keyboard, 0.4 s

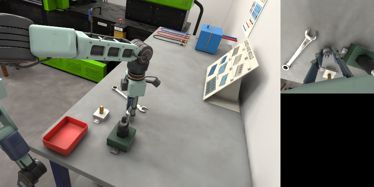R 34 530 564, 0 100 1, 25 1 -97, 34. Camera 1413, 9 60 80, 99 -14 0

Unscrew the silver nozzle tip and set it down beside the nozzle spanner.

> f2 z24
